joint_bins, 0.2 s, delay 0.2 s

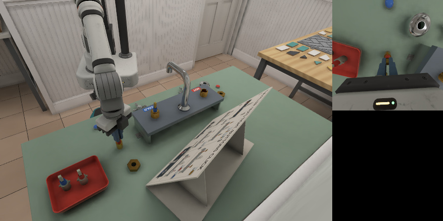R joints -12 39 84 0 57 -36, 658 126 884, 0 0 -100, -74 67 0, 7. Torso joints 421. Camera 1096 201 1414, -72 15 -68, 16 99 5

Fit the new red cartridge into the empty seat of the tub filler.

119 125 115 128 143 122 16 128
